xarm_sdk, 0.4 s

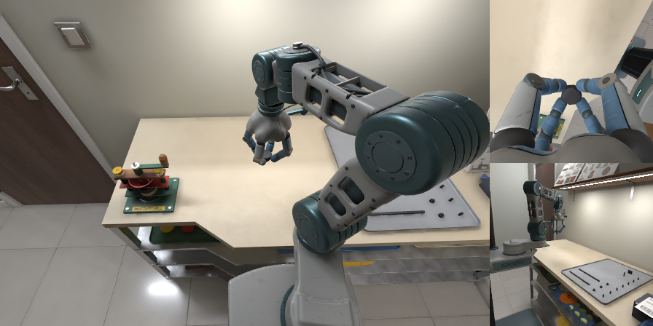R 445 77 229, 0 -1 -100, -88 48 0, 30, tips 0 -24 157, 24 0 157, 0 25 157, -24 0 157. Base. Head -3 52. Camera 15 159 733, 62 -3 -78, -5 -100 0
arm.set_servo_cartesian([444.6, 77.5, 228.8, -179.9, -0.4, -118.9])
arm.set_gripper_position(157)
arm.move_thumb(0.0, -24.0, 156.5)
arm.move_index(24.3, 0.0, 156.6)
arm.move_middle(0.0, 24.5, 156.9)
arm.move_ring(-24.3, 0.0, 156.8)
base.move(0.0, 0.0, 0.0)
head.move(-2.9, 51.5)

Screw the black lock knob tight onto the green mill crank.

arm.set_servo_cartesian([450.5, 196.2, 244.1, -180.0, 0.1, -97.2])
arm.set_gripper_position(78)
arm.move_thumb(0.0, -15.7, 153.2)
arm.move_index(10.3, 0.0, 150.5)
arm.move_middle(0.0, 9.0, 149.4)
arm.move_ring(-9.5, 0.0, 149.9)
head.move(-2.8, 51.5)
